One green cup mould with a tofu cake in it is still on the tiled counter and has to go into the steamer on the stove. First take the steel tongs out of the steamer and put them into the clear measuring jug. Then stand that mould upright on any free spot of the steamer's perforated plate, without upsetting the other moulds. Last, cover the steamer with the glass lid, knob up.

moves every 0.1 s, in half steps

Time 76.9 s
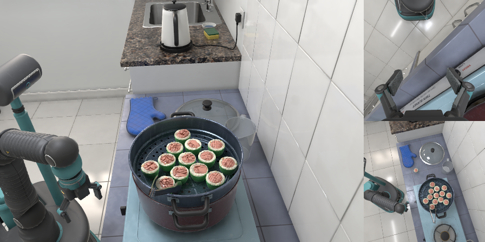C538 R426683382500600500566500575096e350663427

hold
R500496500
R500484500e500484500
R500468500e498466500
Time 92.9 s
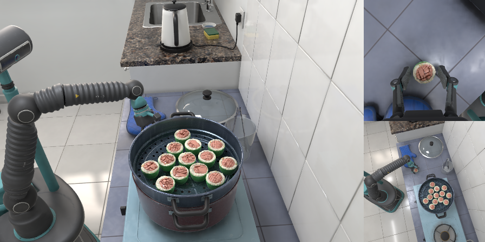C538 R469704481528593475434500425064e367641453

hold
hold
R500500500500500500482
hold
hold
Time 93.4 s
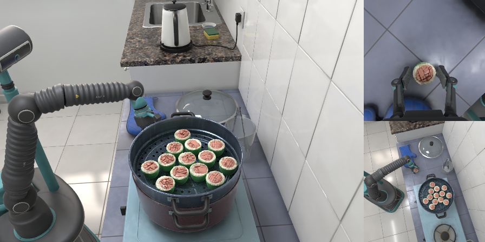C538 R469705481528593475434500425062e367641453

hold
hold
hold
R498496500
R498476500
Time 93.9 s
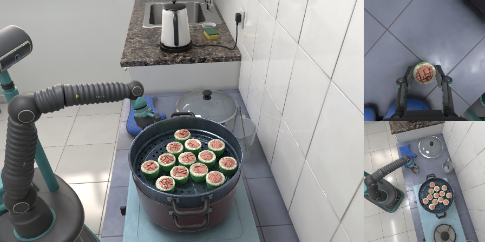C538 R469704481528593475434500425049e367641453

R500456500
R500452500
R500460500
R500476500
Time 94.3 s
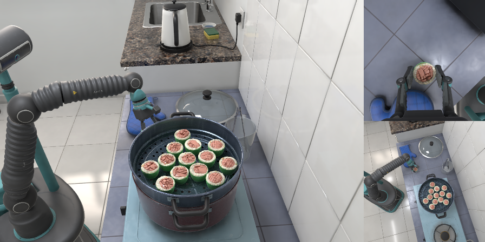C538 R469695481528593475434500425049e366641453

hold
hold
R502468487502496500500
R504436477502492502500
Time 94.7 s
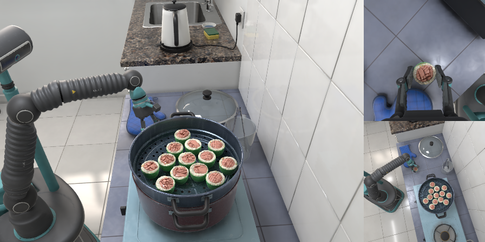C538 R470690480528593477435501424049e366641452

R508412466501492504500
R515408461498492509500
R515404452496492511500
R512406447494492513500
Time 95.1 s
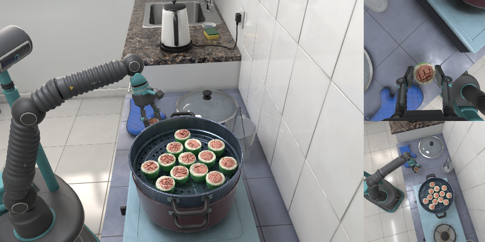C538 R472671471524594477440496420049e370642451

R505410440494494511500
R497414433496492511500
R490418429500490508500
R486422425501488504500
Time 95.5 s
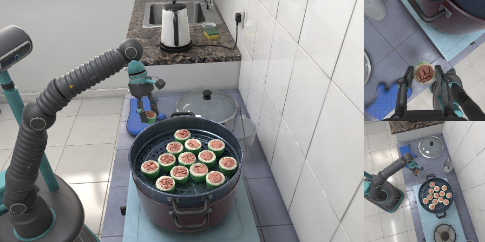C538 R471652456519596477446491416049e379645449

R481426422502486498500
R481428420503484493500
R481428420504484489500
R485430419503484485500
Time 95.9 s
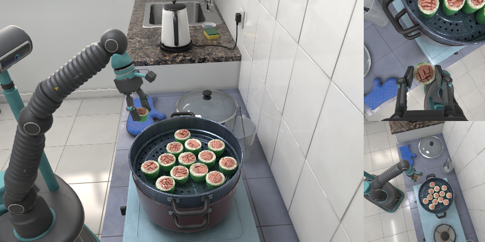C538 R467637440527595483456496410049e379645442

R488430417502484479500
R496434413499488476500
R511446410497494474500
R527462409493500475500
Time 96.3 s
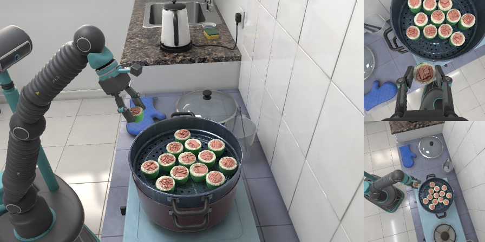C538 R468624421544588485463503407049e376643435

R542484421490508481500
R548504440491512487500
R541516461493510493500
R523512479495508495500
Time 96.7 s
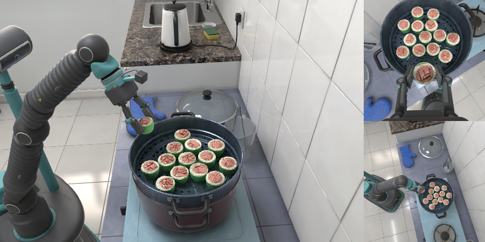C538 R475625410550584478457501410049e380645431

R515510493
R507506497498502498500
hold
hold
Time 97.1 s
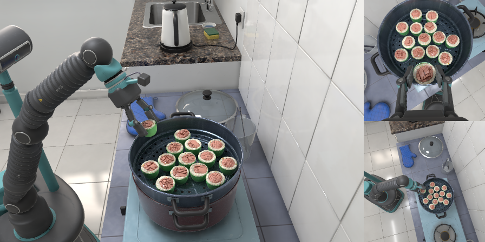C538 R478626409550583475455500411049e379645431

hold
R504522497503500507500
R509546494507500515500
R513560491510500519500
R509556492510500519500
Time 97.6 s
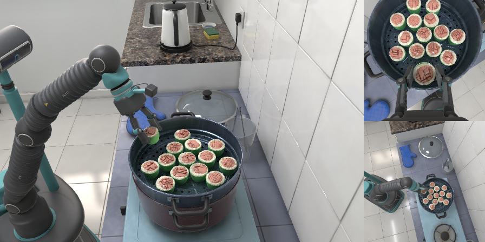C538 R479634408543588479455500411049e382646430

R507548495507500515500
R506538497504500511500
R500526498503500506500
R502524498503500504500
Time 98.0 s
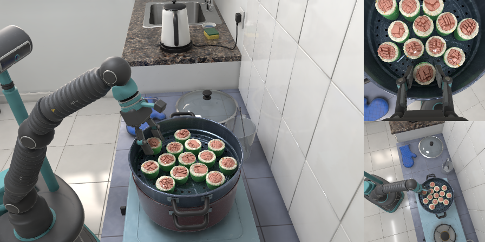C538 R480643407535592482455500411049e384647429

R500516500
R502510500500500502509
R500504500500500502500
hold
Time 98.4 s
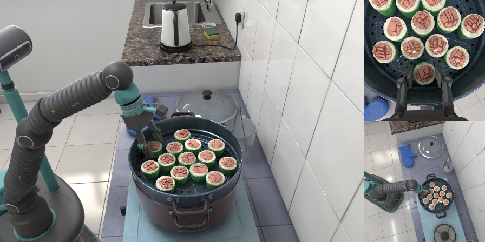C538 R481645407534593483455500411049e383647429

hold
hold
hold
hold
hold
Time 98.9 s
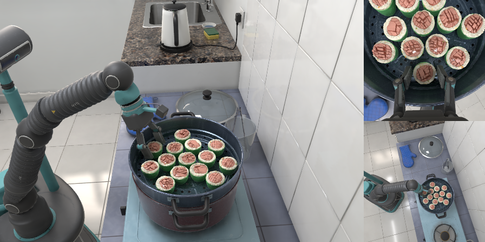C538 R481645407534593483455500411058e383647429

R496474501497500494500
R493446503493500487500
R494428509492500481500
R501428518494500477500
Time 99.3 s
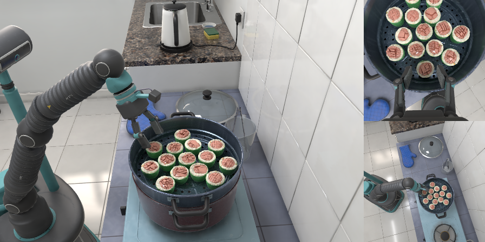C538 R480634408543588479455501411058e383647430

R512438553493496475500
R517450590491490475500
R520472614492486481500
R517490621493484485500
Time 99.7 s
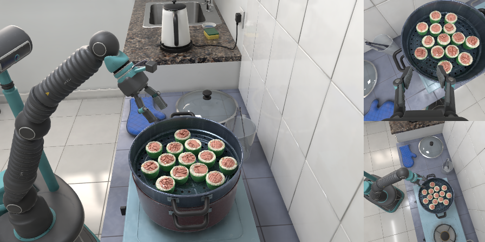C538 R483626427557579478462502407058e379644437

R517506623494484489500
R514514624496484491504
R517524623496484491500
R519530619496484491508
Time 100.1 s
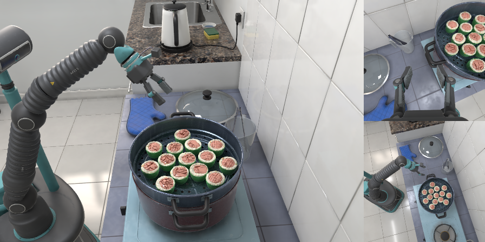C538 R487629454565574482473500404059e373642445

R522538616498484490500
R526542615500484488506
R526544613500484488500
R528550613500482488503
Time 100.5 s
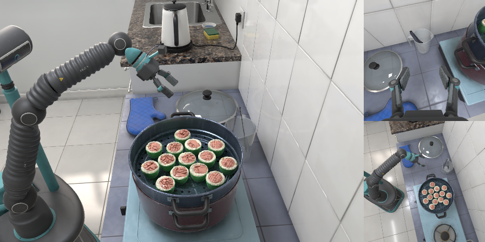C538 R493638478573568489484501401071e371642451

R529554610499482486500
R531556606501484485503
R531558606502484487500
R530560604502482487504
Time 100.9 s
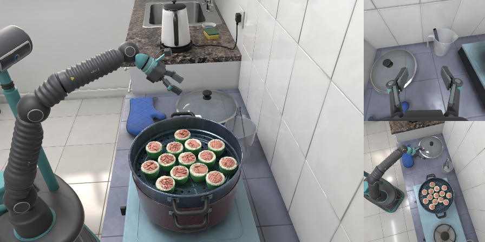C538 R499650502580561498496501400077e372643457

R530562604502482487500
R528564603502482487500
R528566603502482487500
R529566600501482485500
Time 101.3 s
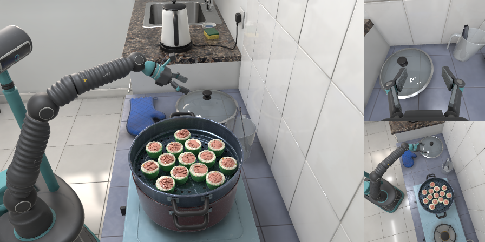C538 R505664524584553509509502400079e376647464

R531566600499480486500
R533564596499480486500
R535556579501484485500
R532546561502486487500
